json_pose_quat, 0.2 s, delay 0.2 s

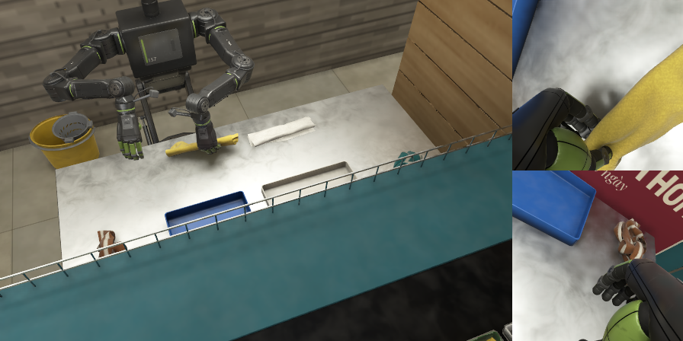R 577 -188 1039, -9 2 -100, 98 -20 -9, 57, tips 14 11 124, 21 83 125, 4 83 125, -13 83 122, -28 86 109. L 534 65 920, -44 33 -83, -79 29 53, 7, tips 16 -36 124, 21 -59 126, 4 -58 125, -12 -56 122, -28 -54 109. Base. Camera 1706 -130 2164, -61 20 -77, 34 94 -2
{"right": {"position": [0.577, -0.188, 1.039], "rotation": [0.037, -0.774, -0.631, 0.026], "gripper": 0.057, "thumb": [0.014, 0.011, 0.124], "index": [0.021, 0.083, 0.125], "middle": [0.004, 0.083, 0.125], "ring": [-0.013, 0.083, 0.122], "little": [-0.028, 0.086, 0.109]}, "left": {"position": [0.534, 0.065, 0.920], "rotation": [0.094, 0.530, -0.798, -0.272], "gripper": 0.007, "thumb": [0.016, -0.036, 0.124], "index": [0.021, -0.059, 0.126], "middle": [0.004, -0.058, 0.125], "ring": [-0.012, -0.056, 0.122], "little": [-0.028, -0.054, 0.109]}, "base": [0.000, 0.000, 0.000]}

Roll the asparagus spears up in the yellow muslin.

{"right": {"gripper": 0.058, "thumb": [0.015, 0.010, 0.124], "ring": [-0.013, 0.084, 0.122]}, "left": {"position": [0.539, 0.063, 0.911], "rotation": [0.108, 0.525, -0.794, -0.287], "gripper": 0.000, "thumb": [0.016, -0.046, 0.121], "index": [0.020, -0.051, 0.124], "middle": [0.004, -0.056, 0.125], "ring": [-0.013, -0.056, 0.122]}}
